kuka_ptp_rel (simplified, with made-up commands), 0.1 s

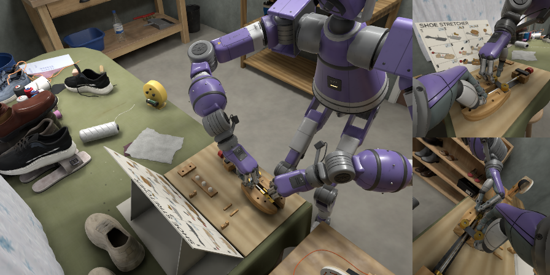R joints 105 42 -94 96 103 -46 -44, 488 -54 803, 1 3 -100, 5 100 3, 25, tips 15 27 124, 24 66 125, 6 67 125, -10 40 65. L joints 56 45 -47 116 54 -45 30, 458 35 801, -11 -48 -87, -88 45 -14, 0, tips 15 -42 124, 22 -51 126, 4 -50 125, -11 -45 118. Torso joints 374. Base. Camera 1008 325 1595, -50 -53 -68, -67 74 -8

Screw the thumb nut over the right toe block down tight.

R: PTP_REL {A1 -0.17, A2 -3.72, A3 1.47, A4 -5.95, A5 3.31, A6 -8.39, A7 -11.81}
R: GRIP(24.8)
